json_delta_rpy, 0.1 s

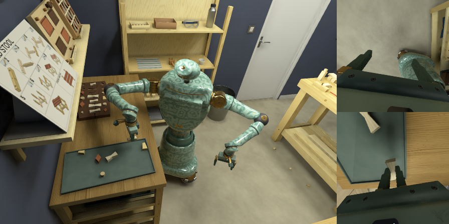R 520 -236 957, 0 1 -100, -77 -63 -1, 16. L 348 383 701, 0 0 -100, 0 -100 0, 110. Base. Camera 1269 128 1869, -75 -15 -64, -26 96 8

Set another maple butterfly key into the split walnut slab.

{"right": {"position": {"x": -13.3, "y": -19.3, "z": -0.1}, "grip": 0.00}}
